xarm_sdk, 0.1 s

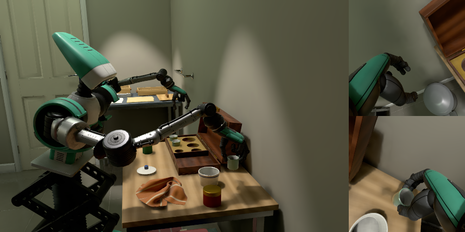R 733 -158 114, 0 0 -100, 99 15 0, 37, tips 16 20 124, 24 72 125, 6 73 125, -10 40 59, -21 40 53. L 477 477 172, 1 0 -100, -94 -34 0, 51, tips 15 -14 125, 24 -80 126, 6 -80 126, -10 -41 66, -22 -39 59. Base. Camera 642 -1217 547, -12 96 -24, 99 11 -3
right.set_servo_cartesian([732.9, -157.7, 114.3, 179.9, -0.2, 98.4])
right.set_gripper_position(326)
right.move_thumb(15.5, 20.4, 124.2)
right.move_index(23.6, 72.0, 125.3)
right.move_middle(6.2, 72.6, 125.5)
right.move_ring(-9.7, 40.4, 59.0)
right.move_little(-21.3, 40.0, 53.4)
left.set_servo_cartesian([477.5, 476.5, 172.5, -179.8, -0.3, -70.0])
left.set_gripper_position(454)
left.move_thumb(15.2, -13.6, 124.6)
left.move_index(23.9, -80.0, 125.6)
left.move_middle(6.3, -79.7, 125.7)
left.move_ring(-9.9, -40.5, 66.1)
left.move_little(-21.6, -38.8, 59.2)
base.move(0.0, 0.0, 0.0)

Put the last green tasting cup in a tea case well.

right.set_servo_cartesian([700.7, -147.8, 121.4, 179.9, -0.3, 106.2])
right.set_gripper_position(197)
right.move_thumb(16.1, 33.8, 121.4)
right.move_index(22.7, 64.9, 124.1)
right.move_middle(6.1, 64.3, 123.3)
right.move_ring(-9.8, 41.4, 57.2)
right.move_little(-21.2, 40.8, 52.3)
left.set_servo_cartesian([477.4, 476.2, 172.5, -179.8, -0.3, -70.0])
left.set_gripper_position(455)
left.move_thumb(15.3, -13.3, 124.5)
left.move_index(23.8, -80.7, 125.6)
left.move_ring(-9.9, -40.6, 65.4)
left.move_little(-21.1, -38.8, 58.3)
base.move(0.0, 0.1, 0.0)
